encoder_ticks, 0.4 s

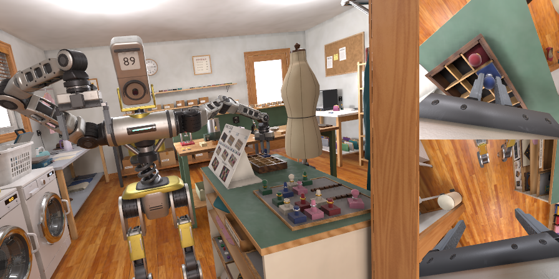R joints 138 35 -105 97 -50 100 -120, 378 -142 385, 0 0 -100, 0 100 0, 110. L joints 74 137 -125 53 -48 64 35, -204 695 72, 1 -1 -100, 72 69 0, 23. Torso joints 475. Base. Camera 1170 57 447, -96 21 -17, 23 97 -12
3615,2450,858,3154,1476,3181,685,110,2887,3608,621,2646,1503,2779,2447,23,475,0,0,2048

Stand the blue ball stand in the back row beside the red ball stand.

3615,2451,858,3155,1476,3181,685,110,2904,3603,606,2640,1500,2770,2445,0,475,0,0,2048
